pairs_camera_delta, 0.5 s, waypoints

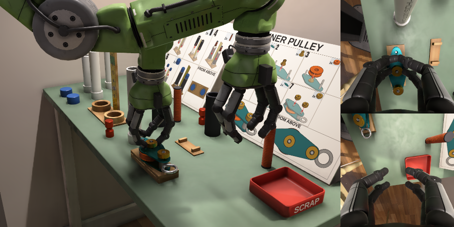R 140 30 690, 0 92 39, 92 -15 35, 36, tips 19 -26 147, 18 26 147, -18 26 146, -18 -26 147. L -51 56 867, -6 86 50, 90 -17 41, 0, tips 18 6 143, 18 -3 142, -18 -18 146, -18 17 146. Base. Camera 455, 0 -92 -39

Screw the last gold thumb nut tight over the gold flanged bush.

R: position x=+0 y=+0 z=+0 rotation rx=-0.1 ry=+0.0 rz=+0.0 thumb thumb_x=+0 thumb_y=+0 thumb_z=+0 index index_x=+0 index_y=+0 index_z=+0 middle middle_x=+0 middle_y=+0 middle_z=+0 ring ring_x=+0 ring_y=+0 ring_z=+0 | L: position x=+0 y=-2 z=-1 rotation rx=+0.0 ry=+0.2 rz=+0.1 grip=+37 thumb thumb_x=+0 thumb_y=+20 thumb_z=+4 index index_x=+0 index_y=-23 index_z=+5 middle middle_x=+0 middle_y=-9 middle_z=+0 ring ring_x=+0 ring_y=+10 ring_z=+0 | base forward=+0 left=+0 turn_left=+0.0
